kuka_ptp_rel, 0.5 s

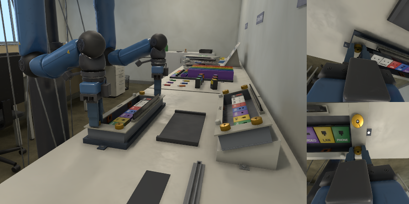R joints 14 -11 122 0 -111 -29, 348 -281 869, 0 0 -100, 26 -97 0, 24. L joints -13 -5 116 0 -111 29, 387 144 870, 0 0 -100, 27 -96 0, 24. Torso joints 713. Base. Camera 751 -838 1118, -35 90 -27, 93 37 2

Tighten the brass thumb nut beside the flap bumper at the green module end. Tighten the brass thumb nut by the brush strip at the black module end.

R: PTP_REL {A1 -0.02, A2 -0.01, A3 -0.05, A4 -0.06, A5 0.08, A6 62.23}
R: GRIP(19.1)
L: PTP_REL {A1 -0.10, A2 -0.01, A3 -0.02, A4 0.03, A5 0.15, A6 -62.25}
L: GRIP(19.6)
